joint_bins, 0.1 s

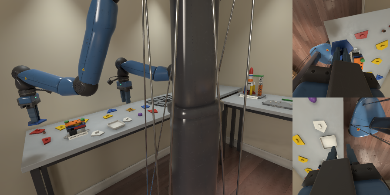R joints -50 19 88 0 -107 114, 378 144 185, 1 0 -100, -90 -43 0, 34. L joints 59 17 90 0 -108 27, 313 612 185, 0 0 -100, 100 -7 0, 12. Torso joints 817. Base. Camera -537 300 445, 92 -29 -26, -32 -94 -8

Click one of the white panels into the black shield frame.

127 128 128 128 128 129 91 129 128 128 129 128 127 0 128 138 119 132
